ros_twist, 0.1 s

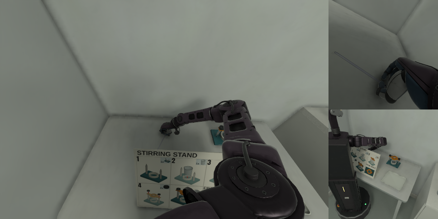R 460 -244 5, -11 16 -98, 82 57 0, 2, tips 14 28 91, 15 47 92, 5 38 54, -8 35 48, -18 35 44. Base. Head -30 46. Camera 120 -44 662, 60 -35 -72, -50 -87 0

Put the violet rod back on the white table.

twist: {linear: {x: -0.001, y: -0.002, z: 0.135}, angular: {x: 0.00, y: 0.00, z: 0.00}}
gripper: {position: 0.028}
thumb: {thumb_x: -0.014, thumb_y: -0.051, thumb_z: 0.005}
index: {index_x: -0.009, index_y: 0.056, index_z: -0.001}
middle: {middle_x: 0.000, middle_y: -0.005, middle_z: 0.022}
ring: {ring_x: 0.000, ring_y: -0.015, ring_z: 0.007}
little: {little_x: 0.005, little_y: -0.010, little_z: 0.011}
cmd_vel: {linear: {x: 0.000, y: 0.000}, angular: {z: 0.00}}
head: {pan: 0.00, tilt: 0.00}
